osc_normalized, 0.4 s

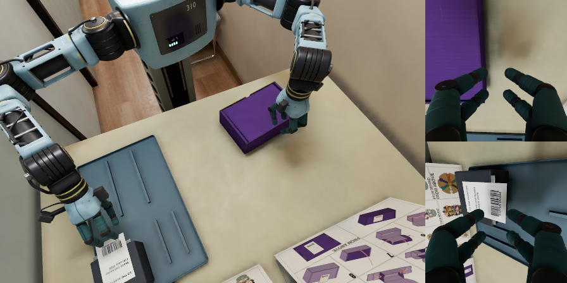R 496 -506 125, 54 -9 -83, -82 15 -55, 31, tips 19 -24 131, 19 23 131, -19 23 131, -19 -24 131. L 551 60 153, 2 0 -100, 100 -9 2, 22, tips 19 19 131, 19 -19 131, -19 -19 131, -19 19 131. Base. Camera 716 -313 706, -40 26 -88, 60 80 -3

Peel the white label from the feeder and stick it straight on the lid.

[0.010, -0.055, -0.003, -0.001, -0.005, -0.005, 0.43, 0.000, 0.000, 0.000, 0.000, 0.000, 0.000, 0.000, 0.000, 0.000, 0.000, 0.000, 0.000, 0.000, 0.000, 0.000, 0.000, 0.000, 0.000, 0.60, 0.000, 0.000, 0.000, 0.000, 0.000, 0.000, 0.000, 0.000, 0.000, 0.000, 0.000, 0.000, 0.000, 0.000, 0.000]
